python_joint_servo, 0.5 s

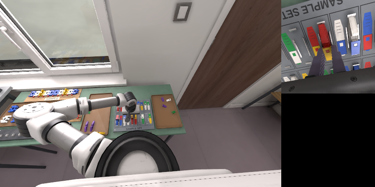R joints -68 91 120 131 109 68 114, 562 38 32, -1 0 -100, 0 100 0, 16. Torso joints 636. Base. Camera 245 -5 720, 61 -4 -80, -6 -100 0
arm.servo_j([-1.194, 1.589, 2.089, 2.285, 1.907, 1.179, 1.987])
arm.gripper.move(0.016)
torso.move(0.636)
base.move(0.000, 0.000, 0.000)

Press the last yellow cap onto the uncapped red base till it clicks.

arm.servo_j([-1.190, 1.584, 2.096, 2.276, 1.912, 1.175, 1.988])
arm.gripper.move(0.000)
